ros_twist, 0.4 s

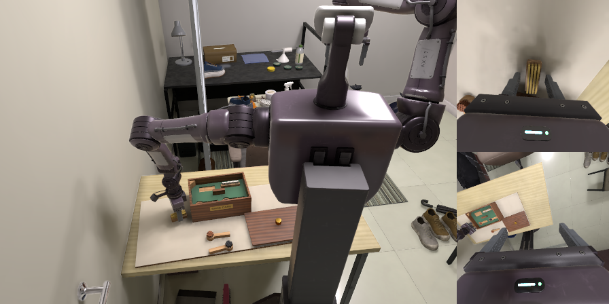R 476 -121 1457, 0 0 -100, 0 -100 0, 110. L 262 525 835, 0 0 -100, 88 48 0, 52. Base. Camera -655 174 1878, 80 10 -60, 10 -99 -3

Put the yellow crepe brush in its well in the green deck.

right_twist: {linear: {x: 0.000, y: 0.000, z: 0.000}, angular: {x: 0.00, y: 0.00, z: 0.00}}
right_gripper: {position: 0.110}
left_twist: {linear: {x: 0.000, y: 0.000, z: -0.009}, angular: {x: 0.01, y: 0.00, z: 0.00}}
left_gripper: {position: 0.037}
cmd_vel: {linear: {x: 0.000, y: 0.000}, angular: {z: 0.000}}
